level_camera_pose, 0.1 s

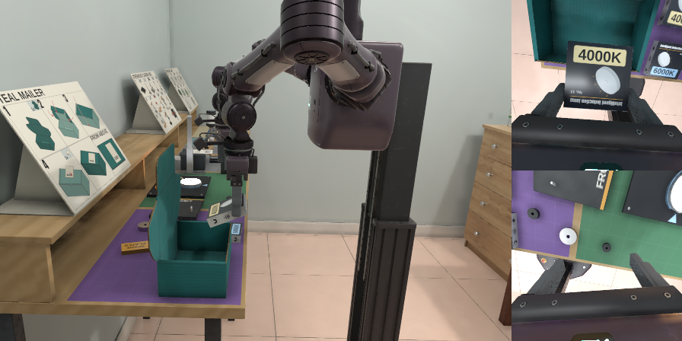R -96 351 1312, 0 100 0, -30 0 95, 98. L -33 332 873, 0 100 0, -3 0 100, 89. Base. Camera 504, 1 28 96, 100 -3 0
R476588578500600500470500595098 L492583468500600500497500600089 B500500500

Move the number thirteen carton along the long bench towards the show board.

L492583468500600500497500600087 B500496499
